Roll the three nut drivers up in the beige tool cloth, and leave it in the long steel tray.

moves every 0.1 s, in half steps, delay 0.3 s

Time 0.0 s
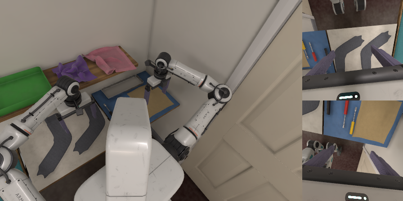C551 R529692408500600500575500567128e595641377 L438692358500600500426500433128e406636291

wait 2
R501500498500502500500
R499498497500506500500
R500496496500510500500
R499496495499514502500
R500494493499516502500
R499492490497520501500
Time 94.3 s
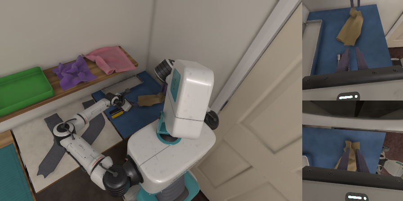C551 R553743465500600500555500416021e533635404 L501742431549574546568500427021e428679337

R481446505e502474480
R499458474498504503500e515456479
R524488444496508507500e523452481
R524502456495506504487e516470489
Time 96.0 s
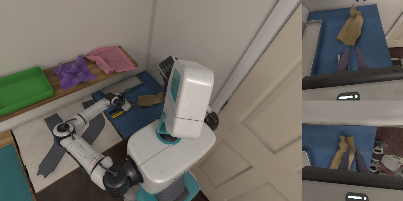C551 R555738458499600499556500417019e536628400 L501742430549574546568500427021e428679337

R498552515e501530526
R493534512501498498500
R495516509
R499506502500500500491
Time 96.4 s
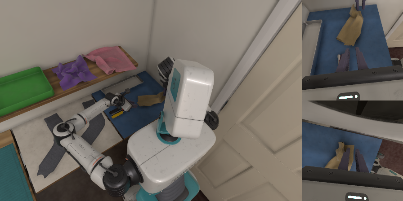C551 R558753462504600503568499427019e536635407 L501742431549574546568500427021e428679337

R498506499
R497506498500500500490
hold
R498506496500500500492
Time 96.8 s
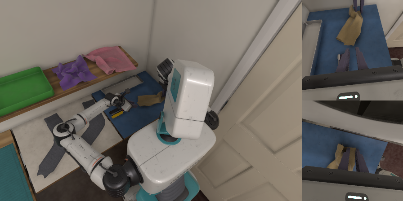C551 R557754463504600503569499427019e536637408 L501742430549574546568500427021e428679337

R498506496500500500495
hold
R496506495
hold
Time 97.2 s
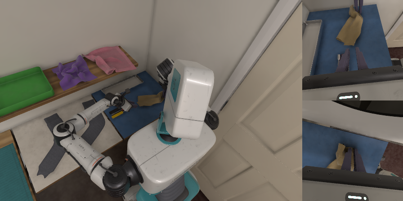C551 R557754463504600504569500427002e536636408 L501742430549574546568500427021e428679337

hold
R499506495
hold
hold
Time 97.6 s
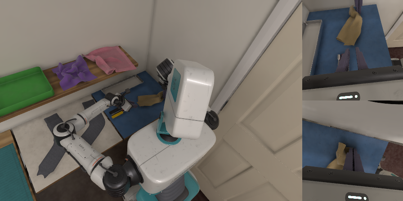C551 R556754463504600504569500427002e535636407 L501742430549574546568500427021e428679337

R502478492
R508454484497502501500
R522452471499510502500
R537470454499518502500e512460477
R545492445499522502500e516464484
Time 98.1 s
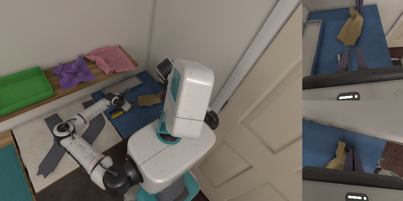C551 R557748460504600503568500426002e535633405 L501742431549574546568500427021e428679337

R547510442499520502500e518476497
R542528449499514502500e519488511
R532540458e520498521
R518528478e513504517
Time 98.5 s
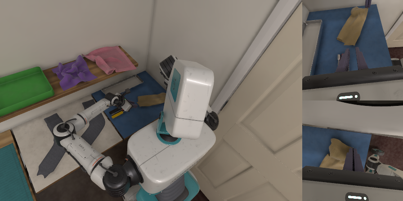C551 R567747448502600503556501417002e538626401 L501742431549574546568500427021e428679337

R507510492e503502507
Re497502501
hold
L504502500500502500500
